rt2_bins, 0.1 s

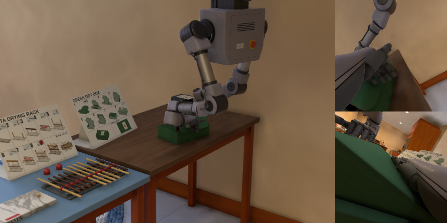R 365 -21 844, -22 48 -85, 11 88 47, 29, tips 52 104 76, 30 143 97, 5 153 102, -20 140 103, -44 122 85. L 204 45 879, 6 -50 -86, -21 84 -50, 0, tips 55 -104 74, 21 -55 125, 5 -55 126, -11 -55 122, -30 -56 110. Base. Camera -1565 1703 1707, 74 -61 -28, -64 -77 0

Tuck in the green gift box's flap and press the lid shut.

0 123 127 126 126 139 128 179 128 128 128 128 128 128 128 128 128 128 128 128 128 128 128 124 127 128 128 125 128 255 128 128 128 128 128 128 128 128 128 128 128 128 128 128 128 128 128 128
